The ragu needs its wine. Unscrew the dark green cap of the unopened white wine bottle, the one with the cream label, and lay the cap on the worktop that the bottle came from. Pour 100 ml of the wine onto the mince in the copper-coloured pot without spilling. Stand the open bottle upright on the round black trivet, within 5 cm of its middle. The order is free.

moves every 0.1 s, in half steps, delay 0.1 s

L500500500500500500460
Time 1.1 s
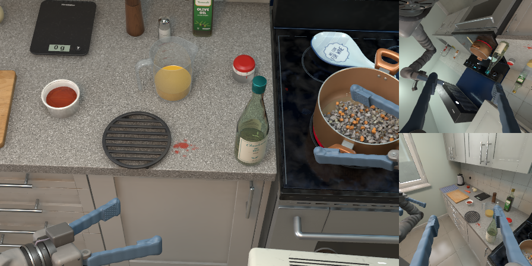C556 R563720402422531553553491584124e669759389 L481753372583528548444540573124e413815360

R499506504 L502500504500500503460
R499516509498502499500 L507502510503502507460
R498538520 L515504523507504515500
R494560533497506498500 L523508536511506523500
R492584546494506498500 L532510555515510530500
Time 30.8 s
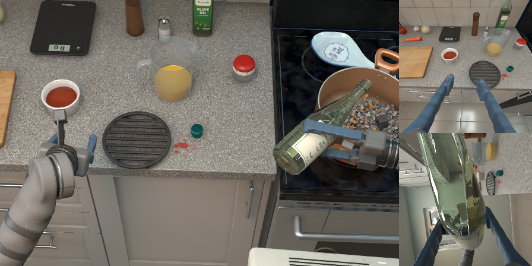C556 R568799449404504527505600505077e659840366 L442796446502564576598513487053e403806343

R500496500490500510500
R500496500489500512500
R498496499490500510500
R498498499491500509500
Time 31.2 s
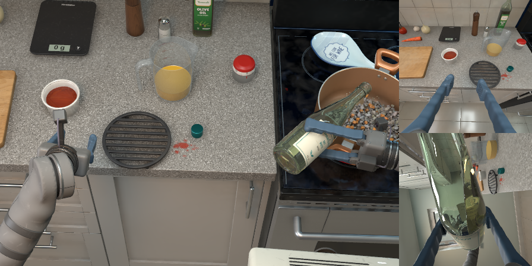C556 R568799449404500527500600500077e658842365 L442796446502564576598513487053e403806342

hold
hold
hold
hold
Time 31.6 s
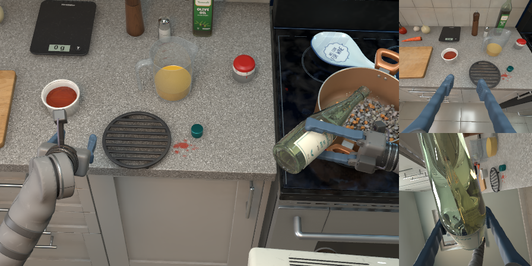C556 R567799449404497527496600496077e657844364 L442796446502564576598513487053e403806342

hold
hold
hold
hold
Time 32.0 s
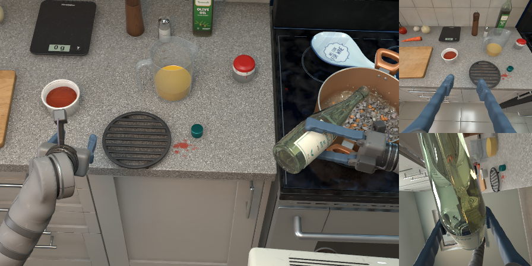C556 R567799449404497527496600496077e657844364 L442796446502564576598513487053e403806343

hold
hold
hold
hold
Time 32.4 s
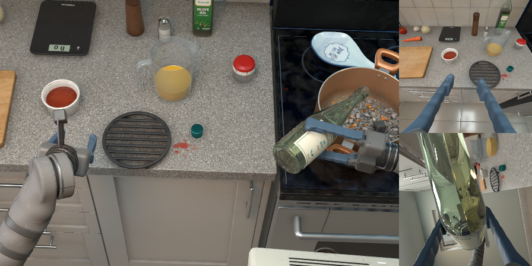C556 R567799449404497527496600496077e657844364 L442796446502564576598513487053e403806343

hold
hold
hold
hold
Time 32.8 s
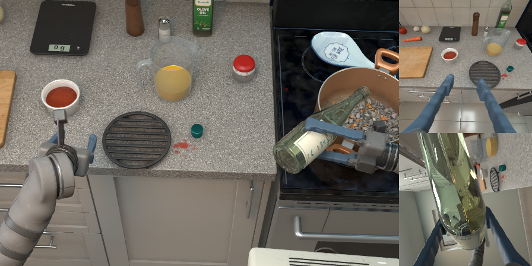C556 R567799449404497527496600496077e657844364 L442796446502564576598513487053e403806343

hold
hold
hold
hold
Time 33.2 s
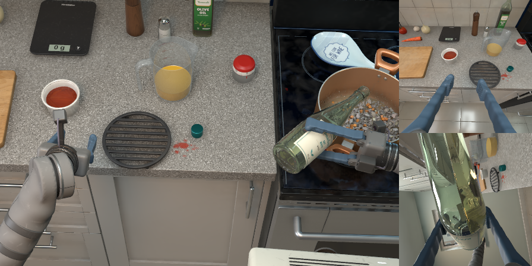C556 R567799449404497527496600496077e657844364 L442796446502564576598513487053e403806343

hold
hold
hold
hold
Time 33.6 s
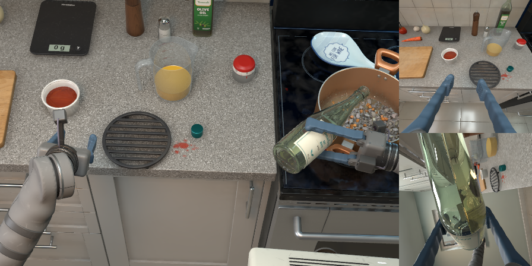C556 R567799449404497527496600496077e657844364 L442796446502564576598513487053e403806343

hold
hold
hold
hold
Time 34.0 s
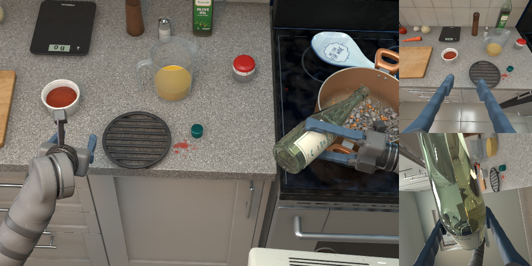C556 R567799449404497527496600496077e657844364 L442796446502564576598513487053e403806343

hold
hold
hold
hold
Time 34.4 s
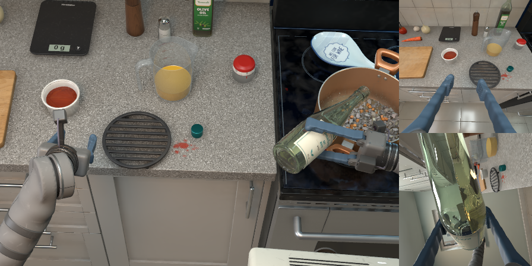C556 R567799449404497527496600496077e657844364 L442796446502564576598513487053e403806343

hold
hold
hold
hold
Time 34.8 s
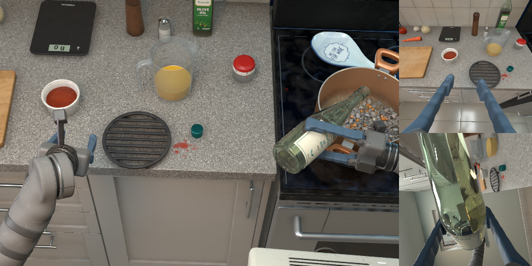C556 R567799449404497527496600496077e657844364 L442796446502564576598513487053e403806343

hold
hold
hold
hold
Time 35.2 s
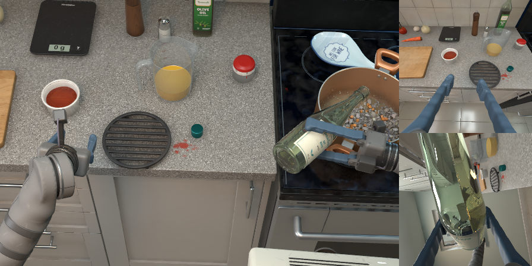C556 R567799449404497527496600496077e657844364 L442796446502564576598513487053e403806343

hold
hold
R500496500503500495500
R500498500509500491500
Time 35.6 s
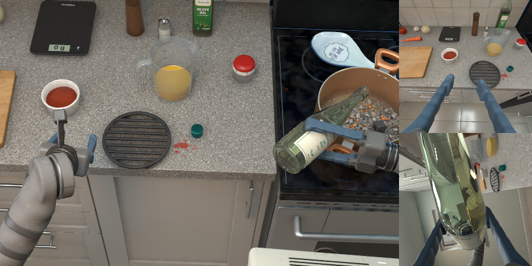C556 R567799449404497527496600496077e657844364 L442796446502564576598513487053e403806343

R501498498516500484500
R498500499518500481500
R494498501521500478500
R484498506522500476500
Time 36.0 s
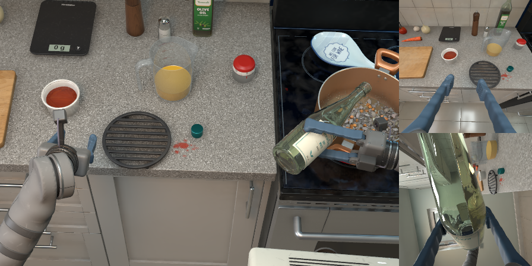C556 R567799449404502527503600503077e659841365 L442796446502564576598513487053e403806343

R465496512526500474500
R443494518527500473500
R419494528528500471500
R401492532529498469500e453462579
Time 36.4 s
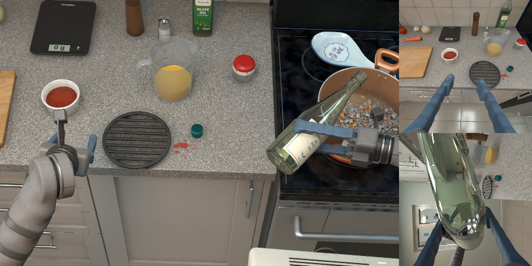C556 R562799450405512528517597517077e660836371 L442796446502565576598513487053e403806343

R390492537532496469500
R387492537533494467500
R387496537532492469500
R387498537532490469500
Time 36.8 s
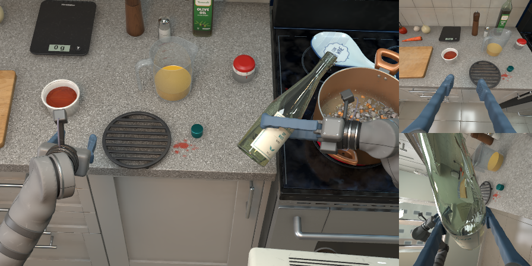C556 R545799456407524529534588534077e651829385 L442796446502565576598513487053e403806343

R387502537534488470500
R388504536535488471500
R388508536534488473500
R390512537534486473500
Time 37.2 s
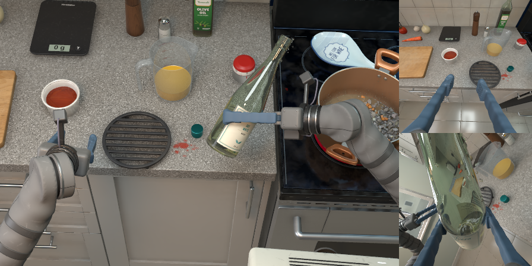C556 R526799463411536529546572552077e639819398 L442796446502565576598513487053e403806343

R390516537534486473500
R390518537536486474500
R388522536537486475500
R387524537536486477500
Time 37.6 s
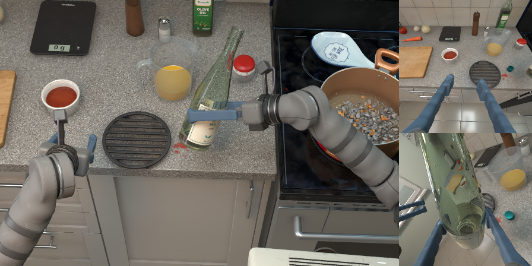C556 R507802469415544529551552569077e625810406 L442796446502565576598513487053e403806343

R389528538536486477500
R390530537538488478500
R390534537538488478500
R392536534538488481500
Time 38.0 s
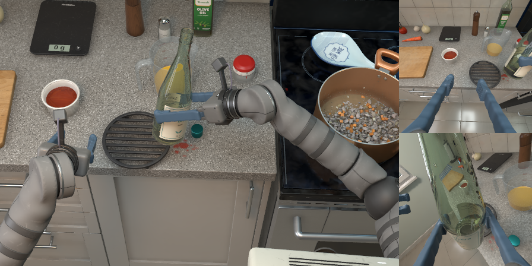C556 R489807476419549532550529582077e607802410 L442796446502565576598513487053e403806343

R403542532533488482500
R421548525528490485500
R446558518520494490500
R467564511513496495500
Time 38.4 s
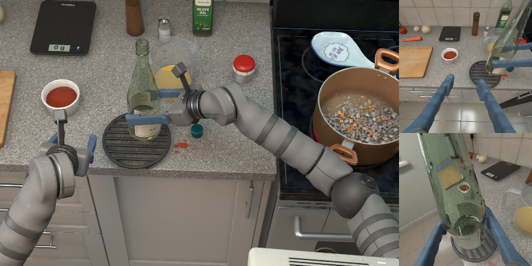C556 R472815481422552536546506589077e589797409 L442796446502565576598513487053e403806343

R485562504
R494556501e486536485
R498540499e491528489
R500530500
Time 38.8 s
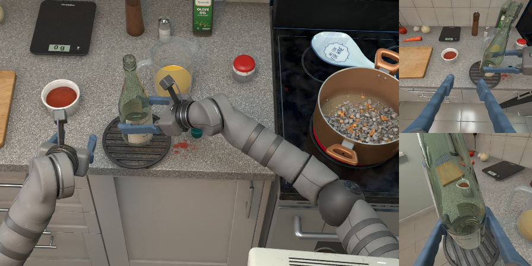C556 R468825483423551538544500590077e583802406 L442796446502565576598513487053e403806343

R500516500
R503510500
R501502498
hold
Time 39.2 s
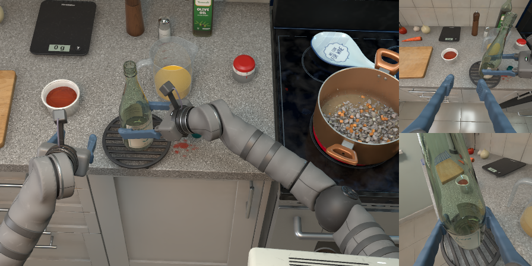C556 R467830483423551538544500590077e582805405 L442796446502564576598513487053e403806342

hold
hold
hold
hold
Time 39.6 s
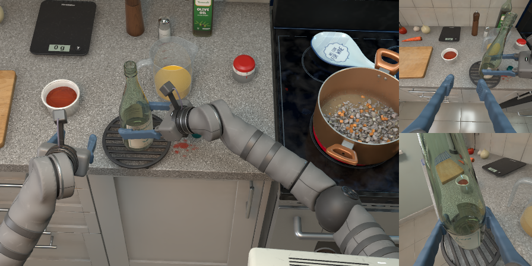C556 R468830483423551538544500590077e582805405 L442796446502564576598513487053e403806342

hold
hold
hold
hold
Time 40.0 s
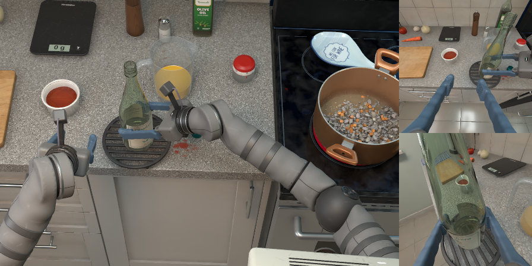C556 R468830483423551538544500590077e582805405 L442796446502564576598513487053e403806343

hold
hold
hold
hold
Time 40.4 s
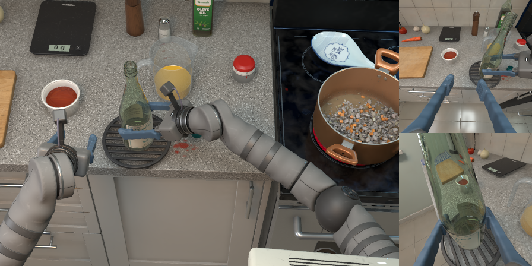C556 R468830483423551538544500590077e582805405 L442796446502564576598513487053e403806343

hold
hold
hold
hold
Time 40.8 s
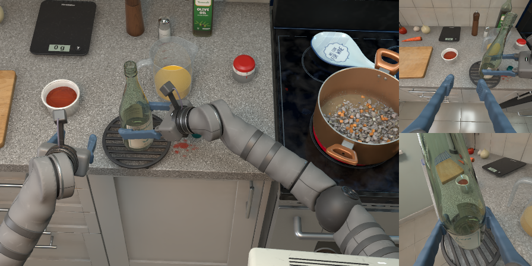C556 R468830483423551538544500590077e582805405 L442796446502564576598513487053e403806343

hold
hold
hold
hold
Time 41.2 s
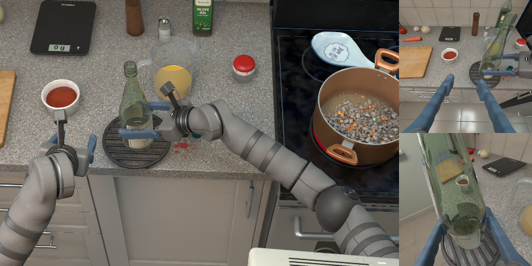C556 R468830483423551538544500590077e582805405 L442796446502564576598513487053e403806343

hold
hold
hold
hold
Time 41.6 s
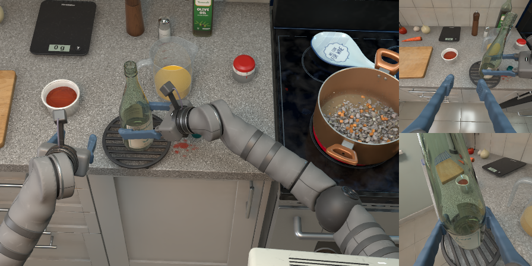C556 R468830483423551538544500590077e582805405 L442796446502564576598513487053e403806343

hold
hold
hold
hold
